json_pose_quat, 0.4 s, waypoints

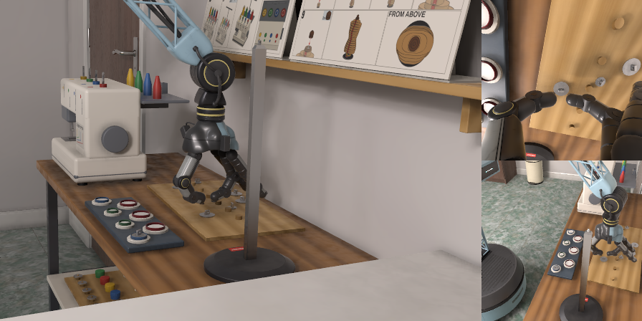R 869 14 41, 0 0 -100, 95 31 0, 15, tips 0 -21 158, 30 124 157, 0 18 160, -30 123 159. Camera 507 -1286 418, 31 93 -21, 95 -31 4
{"arm": {"position": [0.869, 0.014, 0.041], "rotation": [0.001, -0.589, -0.808, 0.000], "gripper": 0.015, "thumb": [0.000, -0.021, 0.158], "index": [0.030, 0.124, 0.157], "middle": [0.000, 0.018, 0.160], "ring": [-0.030, 0.123, 0.159]}}

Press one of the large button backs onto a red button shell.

{"arm": {"position": [0.869, 0.014, 0.021], "rotation": [0.000, -0.589, -0.808, 0.000], "thumb": [0.000, -0.020, 0.158], "index": [0.030, 0.124, 0.158], "middle": [0.000, 0.017, 0.159], "ring": [-0.030, 0.125, 0.157]}}
